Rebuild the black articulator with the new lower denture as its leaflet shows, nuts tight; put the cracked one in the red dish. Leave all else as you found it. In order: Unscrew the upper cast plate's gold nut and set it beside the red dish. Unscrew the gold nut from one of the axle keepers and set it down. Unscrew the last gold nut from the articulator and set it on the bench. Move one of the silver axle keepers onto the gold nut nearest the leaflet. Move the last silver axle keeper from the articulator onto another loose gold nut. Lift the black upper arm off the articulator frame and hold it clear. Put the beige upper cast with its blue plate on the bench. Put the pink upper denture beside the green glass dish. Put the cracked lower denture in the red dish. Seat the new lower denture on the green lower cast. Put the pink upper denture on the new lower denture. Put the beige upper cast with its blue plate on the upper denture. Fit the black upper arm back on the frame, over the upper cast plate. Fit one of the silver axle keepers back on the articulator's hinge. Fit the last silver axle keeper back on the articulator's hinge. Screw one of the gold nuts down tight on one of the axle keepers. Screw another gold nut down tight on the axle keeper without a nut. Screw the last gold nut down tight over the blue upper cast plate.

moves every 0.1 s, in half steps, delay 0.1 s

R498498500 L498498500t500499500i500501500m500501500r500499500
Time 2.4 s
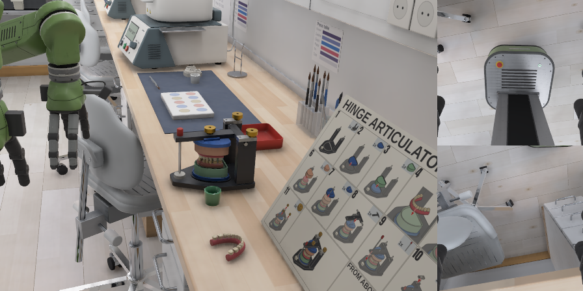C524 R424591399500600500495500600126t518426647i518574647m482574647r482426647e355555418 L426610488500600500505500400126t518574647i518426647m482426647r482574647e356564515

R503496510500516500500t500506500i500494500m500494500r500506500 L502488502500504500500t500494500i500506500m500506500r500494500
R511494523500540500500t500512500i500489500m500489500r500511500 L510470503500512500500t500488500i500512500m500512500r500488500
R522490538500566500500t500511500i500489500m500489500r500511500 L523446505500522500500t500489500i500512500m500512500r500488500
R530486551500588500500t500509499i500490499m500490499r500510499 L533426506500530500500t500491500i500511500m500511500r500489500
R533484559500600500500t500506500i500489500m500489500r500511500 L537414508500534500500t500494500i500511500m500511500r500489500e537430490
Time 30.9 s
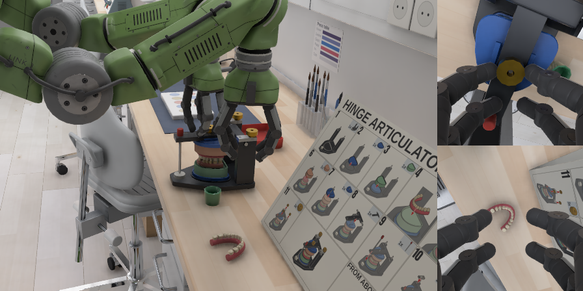C524 R515591451500600500600500490030t518476646i518523647m482523647r482477647e448556426 L495602503500600500555500417020t518518646i518482647m482487645r482513646e420552513

L504498496500454500500m500512494
L507498491500412500500t501485494i500522491m500508496r500491496
L513498490500388500500
L515498492500382500500
L516498496500384500500
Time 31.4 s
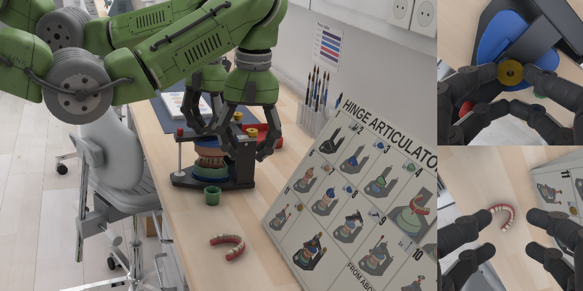C524 R515591451500600500600500490030t518476646i518523647m482523647r482477647e448556426 L498602501500600500593500464018t519517646i518482647m482494642r482505642e424556512

L514498500500384500500
L515498504500382500500
L513498507500382500500
L511498511502382500500
L510498513502384500500
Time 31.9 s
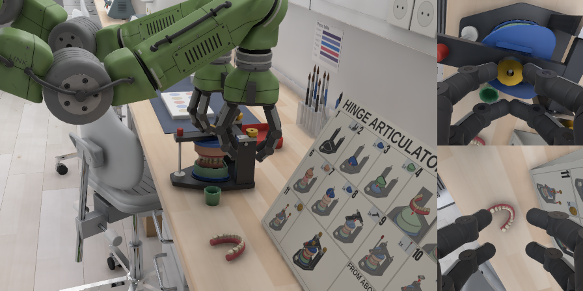C524 R515591451500600500600500490030t518476646i518523647m482523647r482477647e448556426 L502602502500600500578501563018t519517646i518483647m482494642r482505642e429561512

L506498515500384500500e512508503
L504498516500382498500e506500503
L500498516500382500500e502500504
L496498517500382500500e500502504
L492498515500384500500e496500504
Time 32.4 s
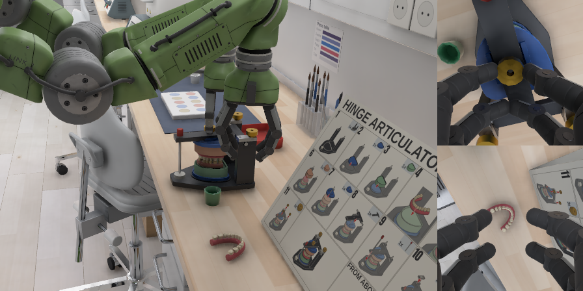C524 R515591451500600500600500490030t518476646i518523647m482523647r482477647e448556426 L503602506500600500485500599018t519517646i518483647m482494642r482505642e430562513

L490498515502384500500e493496505
L487498512500384500500e490498503
L485498510500382500500e488500503
L483498506500382500500
L480498504500382500500
